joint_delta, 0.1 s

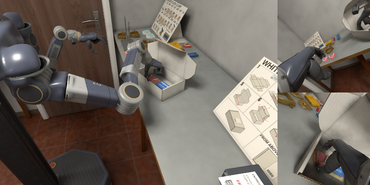R joints 20 70 -73 73 39 -74 49, 637 -71 37, 0 1 -100, 100 3 0, 70, tips 15 5 124, 24 88 125, 6 92 125, -10 40 64, -22 39 59. L joints 62 21 -44 133 29 -80 -2, 466 253 134, 47 -4 -88, -88 8 -47, 60, tips 15 -10 124, 24 -84 125, 6 -85 125, -10 -40 66, -21 -39 59. Torso joints 533. Base. Camera 123 -757 598, 40 67 -62, 84 -54 -3

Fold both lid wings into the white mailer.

R496538534514528450488499t500500500i500500500m500497500r500500501l500500500 L500500500500500500500501t500500500i500500500m500500500r500500500l500500500 B500500500
